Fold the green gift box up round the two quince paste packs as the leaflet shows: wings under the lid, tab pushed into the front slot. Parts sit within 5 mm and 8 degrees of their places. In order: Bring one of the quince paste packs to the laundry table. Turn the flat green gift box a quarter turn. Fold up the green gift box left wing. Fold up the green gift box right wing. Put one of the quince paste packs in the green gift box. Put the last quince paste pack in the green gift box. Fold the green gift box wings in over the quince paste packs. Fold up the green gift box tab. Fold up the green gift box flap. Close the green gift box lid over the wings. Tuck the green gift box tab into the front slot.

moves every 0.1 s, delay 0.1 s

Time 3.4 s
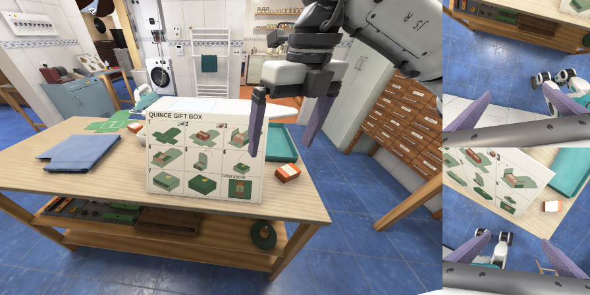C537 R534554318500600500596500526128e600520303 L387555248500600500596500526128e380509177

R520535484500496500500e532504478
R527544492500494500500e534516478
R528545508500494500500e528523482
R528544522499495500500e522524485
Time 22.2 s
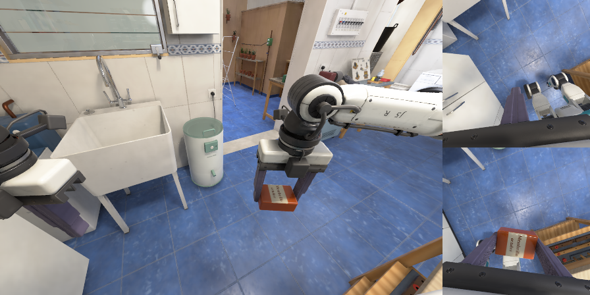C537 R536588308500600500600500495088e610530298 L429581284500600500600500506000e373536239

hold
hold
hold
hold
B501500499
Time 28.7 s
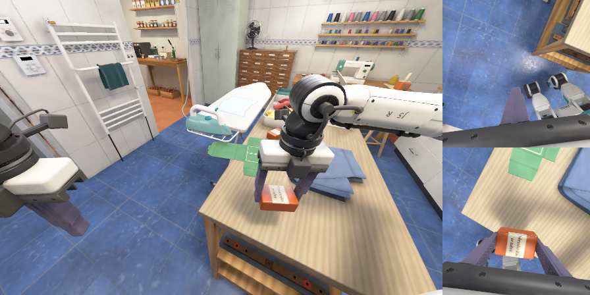C537 R536588308500600500600500495088e608530299 L429581284500600500600500506000e373536235

B514499439
L500500499 B512499446
R499499500 B510499455
B508500465
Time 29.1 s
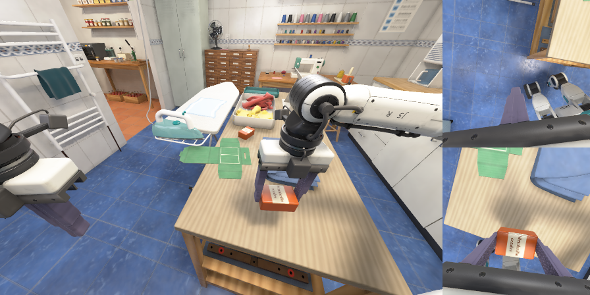C537 R536588308500600500600500495088e609530298 L429581284500600500600500506000e373536236

B506500475
L499500499 B503500486
R499499500
hold
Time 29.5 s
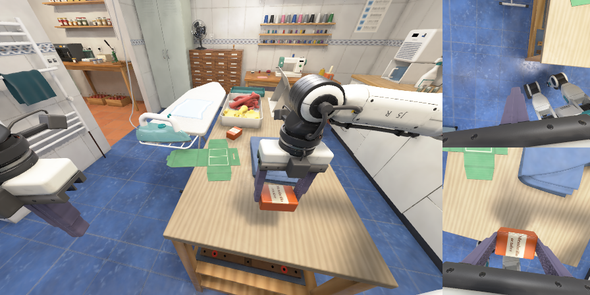C537 R536588308500600500600500495088e610530298 L429581284500600500600500506000e373536239

hold
hold
hold
hold
R522511502500505500500
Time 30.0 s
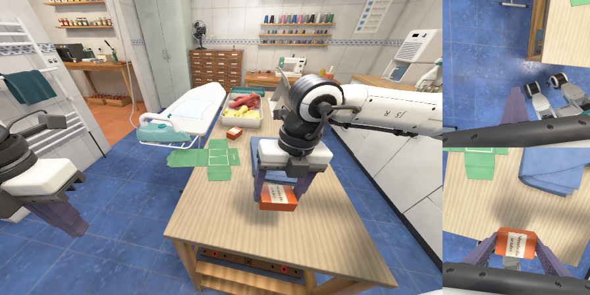C537 R536588308500600500600500495088e610530298 L429581284500600500600500506000e373536239

R544524504500511500500
R553529504500513500500
R553528504500512499500
R551527504500512499500
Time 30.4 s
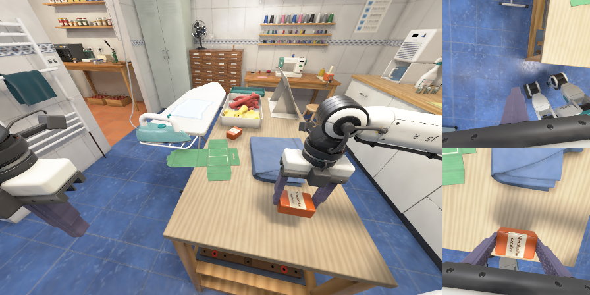C537 R554599310499600500598501480088e622536285 L429581284500600500600500506000e373536239

R548528504500511499500
R532531503500507499500
R515532501500504499500
R505523501
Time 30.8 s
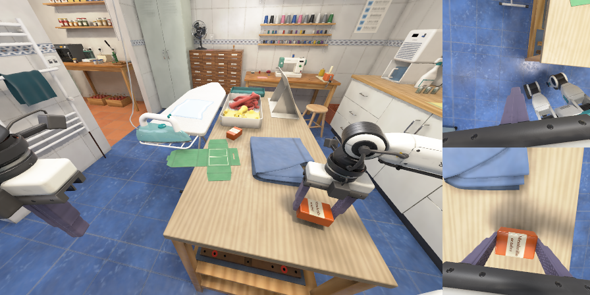C537 R571612311500600500594500467088e632541268 L429581284500600500600500506000e373536239

R501512500
R499504500
R499501499
hold
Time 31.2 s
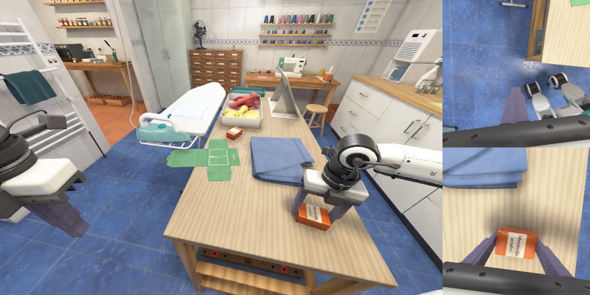C537 R572618311500600500594500466088e632542268 L429581284500600500600500506000e373536239

hold
hold
hold
R500500500500500500536
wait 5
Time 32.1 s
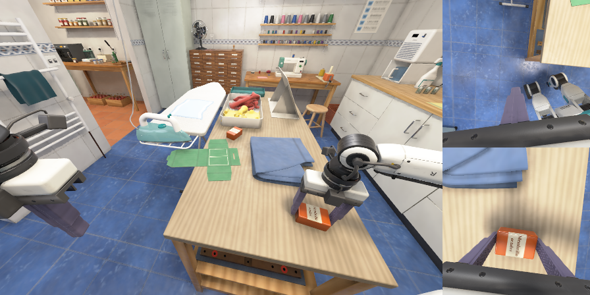C537 R572618311500600500594500466104e632541268 L429581284500600500600500506000e373536239

hold
hold
R500489500
R500469500
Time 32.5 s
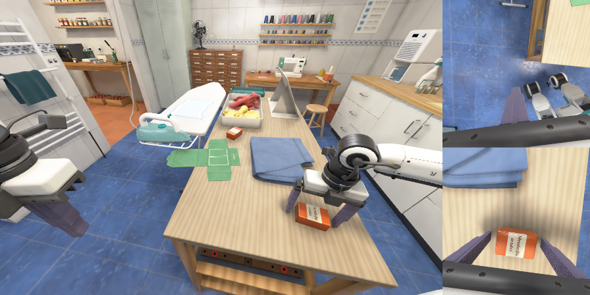C537 R572617311500600500594500466124e632541268 L429581284500600500600500506000e373536239

R495459504500499500500
R487464510500498500500
R476475518500496500500e485492531
R464487527500494500500e476490544
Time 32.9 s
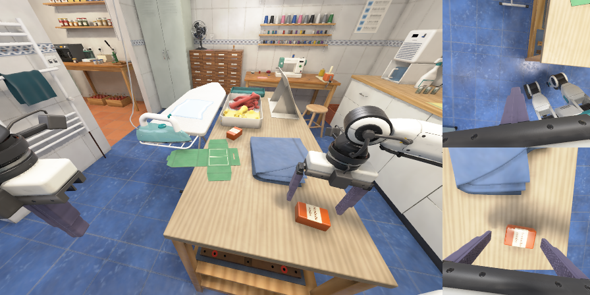C537 R568602314500600501595500468124e631540271 L429581284500600500600500506000e373536239

R456496532500494500500e468491550
R454500534500494500500e463493548
R455502534500493500500
R455505533500493501500
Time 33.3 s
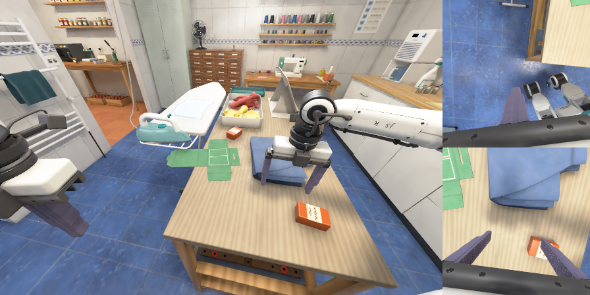C537 R549599328501600500597499478124e618536291 L429581284500600500600500506000e373536239

R454507534501493501500
R454507534501493501500
R455508534501493500500
R456509534501493500500
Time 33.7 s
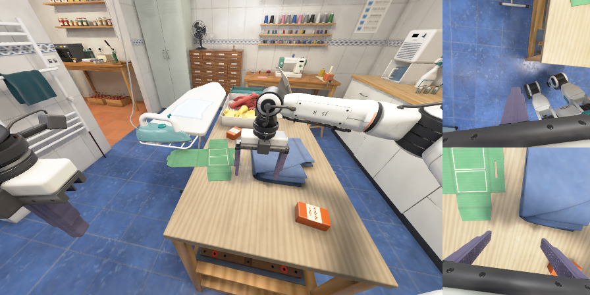C537 R529602343500600499599500488124e598536307 L429581284499600500600501506000e373536239

R456511534501493501500
R456514533502493501500
R456517533502493501500
R457518533501494500500
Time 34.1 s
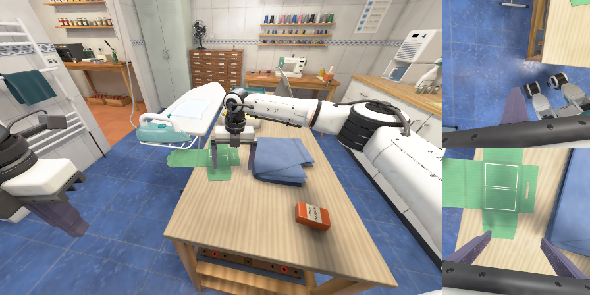C537 R509607357500600499600500499124e574538316 L429581284499600500600501506000e373536239

R467515525501495500500
R485508512
hold
hold
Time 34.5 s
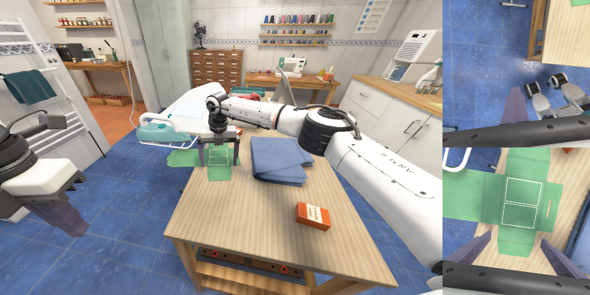C537 R498612365501600499600499505124e554541317 L429581284500600500600500506000e373536239

hold
hold
R500510501
R500519501
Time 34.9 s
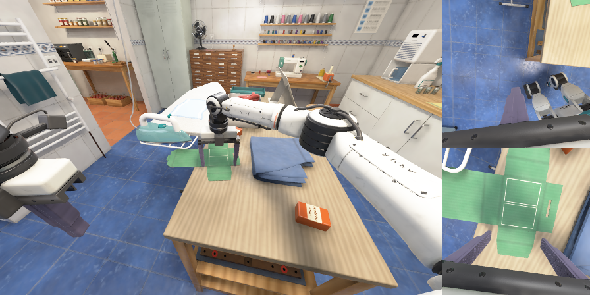C537 R498612365500600500600500505124e555541317 L429581284500600500600500506000e373536239

R500520500
R500515499
R500508500
hold
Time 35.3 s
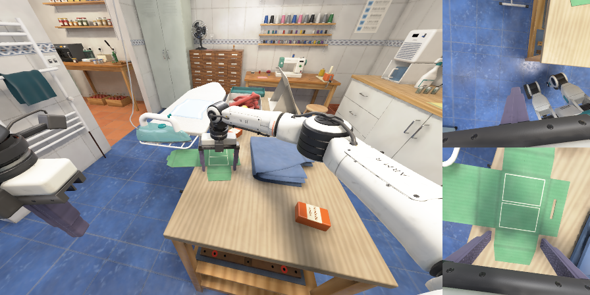C537 R498619366500600500600500505124e554545317 L429581284500600500600500506000e373536239

R500504500
hold
R500504500500500500497
R500503500
hold
R500502500
R500501500
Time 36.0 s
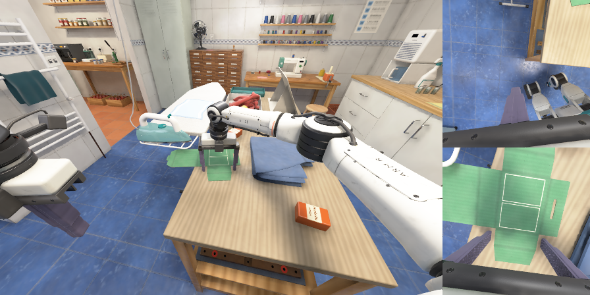C537 R498619366500600500600500505120e554545317 L429581284500600500600500506000e373536239

R500501500500500501497
R500500498
R499499491500501500497
R498498482
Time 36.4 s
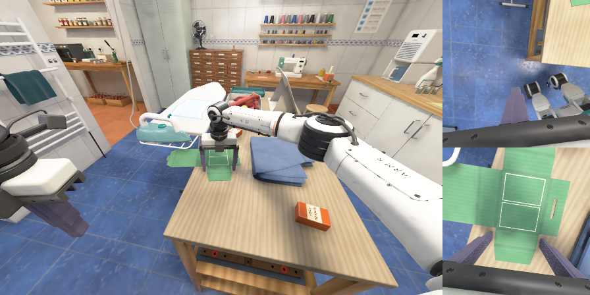C537 R498619365500600500600500505114e555545317 L429581284500600500600500506000e373536239

R495496472500502500497
R492495463500504500500e516494500
R488495460500507500497e510493500
R485495460499510500500e503495500
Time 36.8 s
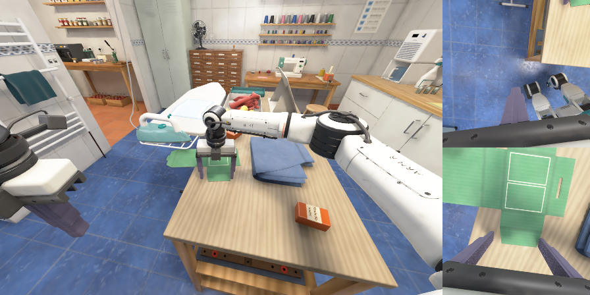C537 R495618351500600501600500500108e561544317 L429581284500600500600500506000e373536239

R483495462499512500497e498497500
R483494467499514500500e495497500
R482494471499517500497e491496500
R482494475499519500500
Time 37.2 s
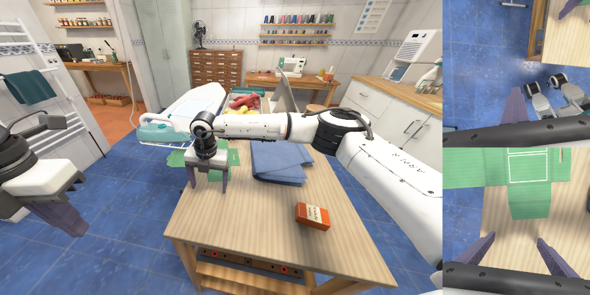C537 R488615335500600501598500480102e561542317 L429581284500600500600500506000e373536239

R483495479499520500500
R484496481499521501500
R485496484500522501500
R486497486500523500500
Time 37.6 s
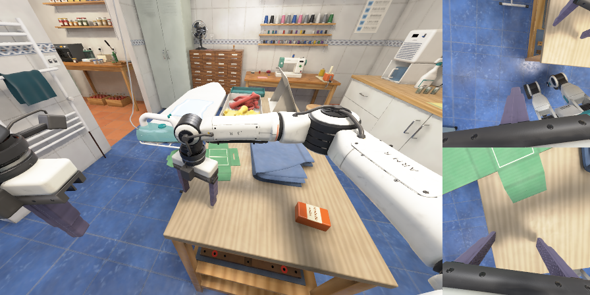C537 R480613326500600500587500450102e556540317 L429581284500600500600500506000e373536239

R489498489500523500500
R491498492500524500500
R494499495500524500500
R498501498500524500500
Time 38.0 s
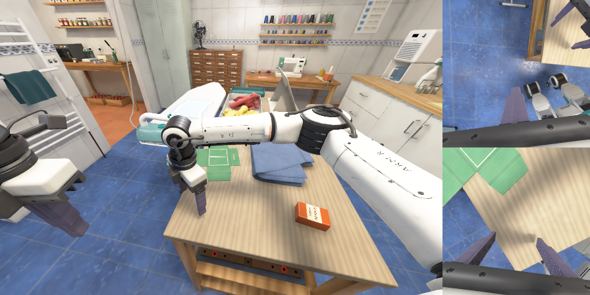C537 R476612321500600501563500422102e551540316 L429581284500600500600500506000e373536239

R502503501500524501500
R506504503500524501500
R512506507499523500500
R516508510499521500500
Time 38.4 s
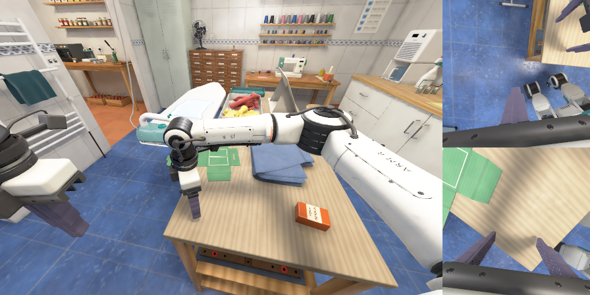C537 R477613322500600501530501405102e552540316 L429581284500600500600500506000e373536239

R519510512500518500500
R519511511500513500500
R514510509500508500500
R509508507500504500500
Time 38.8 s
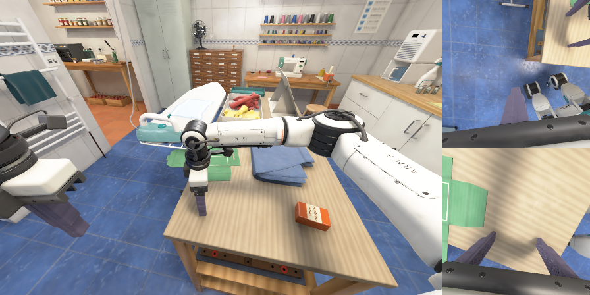C537 R485618327500600500505500400102e560543317 L429581284500600500600500506000e373536239

hold
R502501501
R500500500
hold
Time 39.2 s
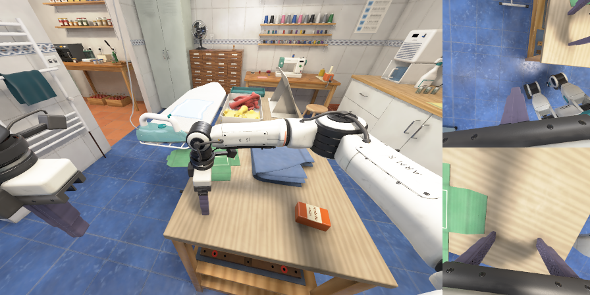C537 R487619328500600500504500400102e561543317 L429581284500600500600500506000e373536239

hold
hold
R502490507500491500520
R504482515500482500500
R507486521500475500500
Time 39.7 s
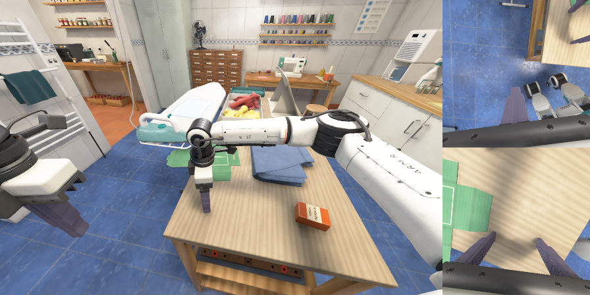C537 R487616331500600500514500401102e561543317 L429581284500600500600500506000e373536239

R508495525500469500500
R508500528501466500500
R508500528501466500500
R508500528500466500500
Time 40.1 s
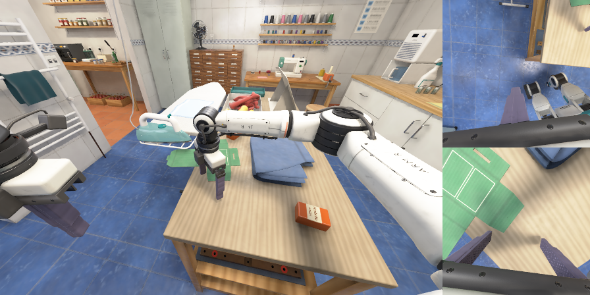C537 R491614342499600500557500418122e562541317 L429581284500600500600500506000e373536239

R508500528500466500500
R508500527501466500500
R509499527501466500500
R509499528501466500500
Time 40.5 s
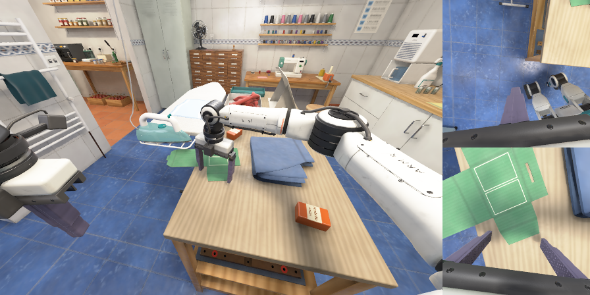C537 R494614354499600499591500458122e560542317 L429581284500600500600500506000e373536239

R508501527501467500500
R505507521501474500500
R504512514501483499500
R502513507501492499500
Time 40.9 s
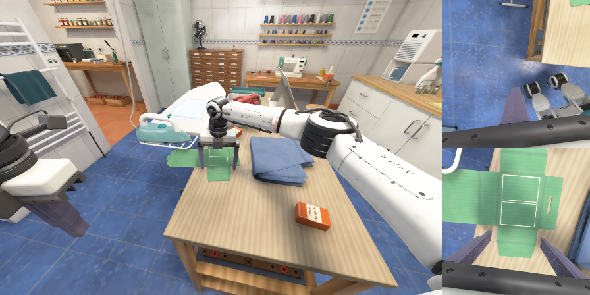C537 R497616364499600499600501500122e556543317 L429581284500600500600500506000e373536239

R501511502501498500500
R500506500
R500502500
hold
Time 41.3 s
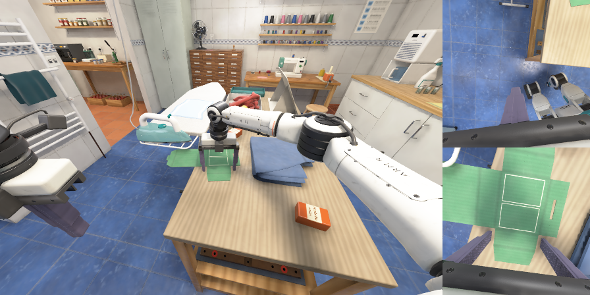C537 R498619366500600500600500504122e555545317 L429581284500600500600500506000e373536239

hold
R500501500500500500497
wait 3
R500501500500500500497
hold
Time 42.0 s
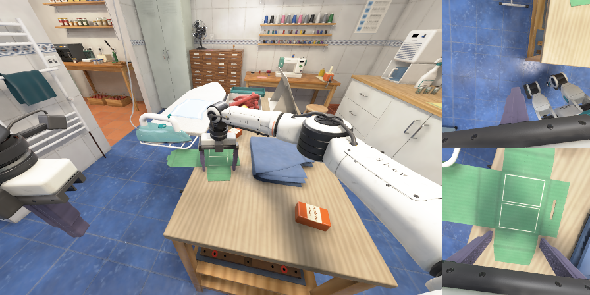C537 R498619366500600500600500504119e554545317 L429581284500600500600500506000e373536239

R500501500500500500497
hold
R500501500500500500497
hold
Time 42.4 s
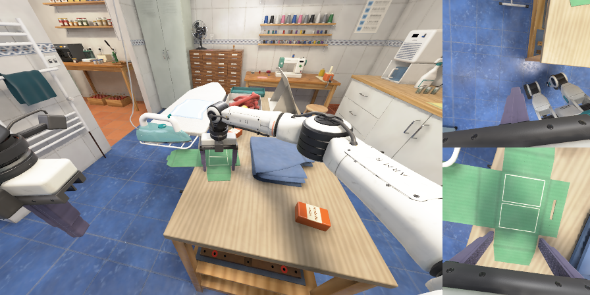C537 R498619366500600500600500504110e554545317 L429581284500600500600500506000e373536239

R500501500500500500497
hold
R500501500500500500497
hold
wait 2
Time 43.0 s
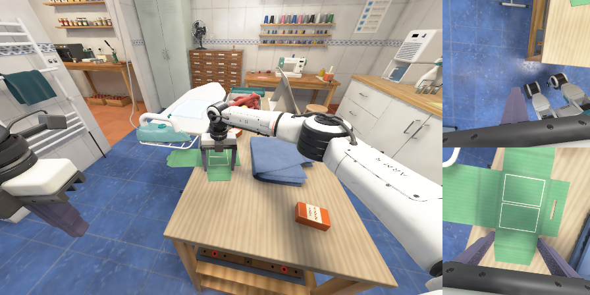C537 R498619366500600500600500504106e554545317 L429581284500600500600500506000e373536239

R500501500500500500497
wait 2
R499500491
R498498481
R496496471500502500500
R492495464500504501500
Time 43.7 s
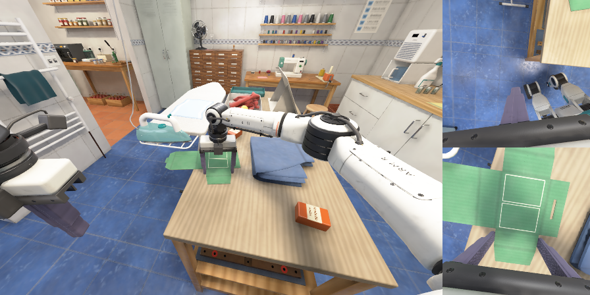C537 R497619360500600501600500504106e557545317 L429581284500600500600500506000e373536239

R488494460499507501500
R485494460499510500500
R483494463499513500500e498494500
R482495466499515500500e493492501
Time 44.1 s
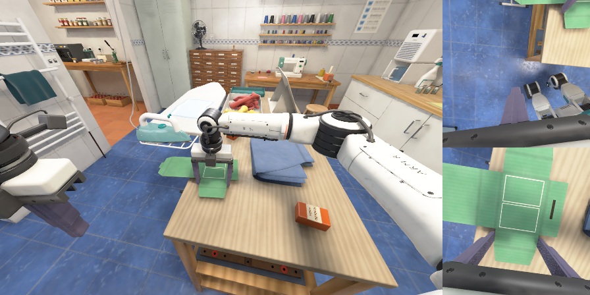C537 R491617342500600501600500491106e562543317 L429581284500600500600500506000e373536239

R482495471499517500500e490494501
R482494475499519500500e488498500
R483494479500520500500
R484495481500521500500
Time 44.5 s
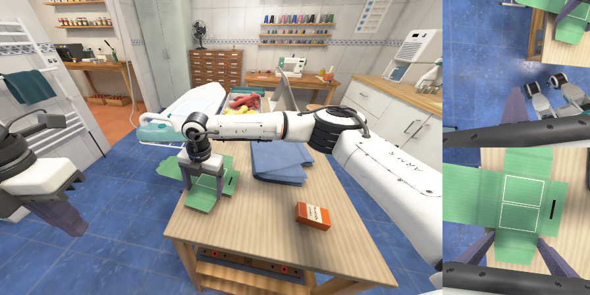C537 R484614330500600500593500465106e558540317 L429580284500600500600500506000e373536239

R485496484499522501500
R486497486499522501500
R489498489500522500500
R491498492500523500500
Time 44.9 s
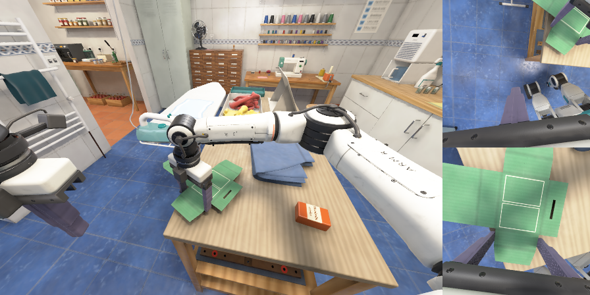C537 R477612323500600500576500435106e553540317 L429580284500600500600500506000e373536239

R494499495500524500500
R498501498500524500500
R503503501500524500500
R506504503500524501500
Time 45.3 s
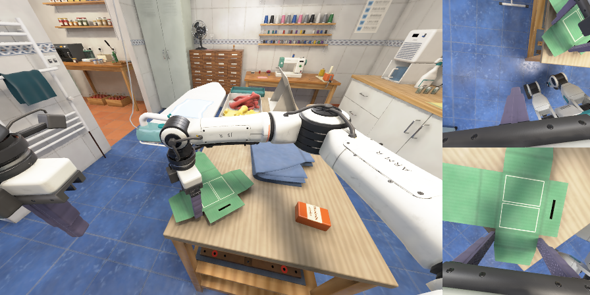C537 R475612321500600500548500412106e550540316 L429581284500600500600500506000e373536239

R511506507500523501500
R516508511500522500500
R519510512500518500500
R519511511500513500500
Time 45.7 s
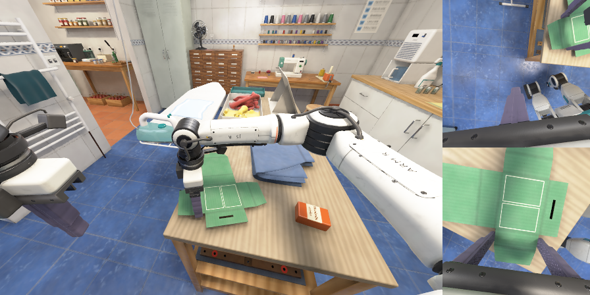C537 R482616325499600500512501401106e557541317 L429581284500600500600500506000e373536239

R515510509500507500500
R509507507500503500500
R504504503
R501502501500501499500
